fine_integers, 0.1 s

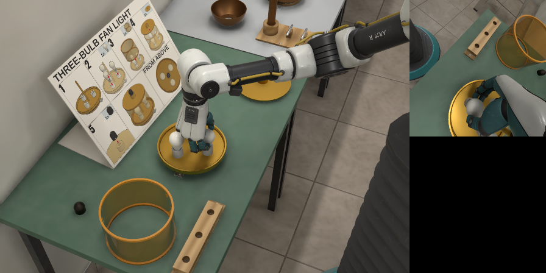R 359 -480 97, -39 -27 -88, 64 61 -47, 33, tips 17 23 124, 24 70 125, 6 71 125, -10 42 56, -22 42 51. Base. Camera 731 347 1115, -27 -61 -75, -91 41 -1
35863,-47971,9711,-11328,-25868,6090,3259,1698,2313,12430,2390,7028,12509,638,7116,12481,-1047,4218,5594,-2219,4204,5070,0,0,0

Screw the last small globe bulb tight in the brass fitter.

36046,-48177,9786,-11291,-25964,6224,1814,1547,3515,12180,2340,6479,12459,639,6567,12381,-1069,4238,5582,-2151,4124,5127,0,-5,2
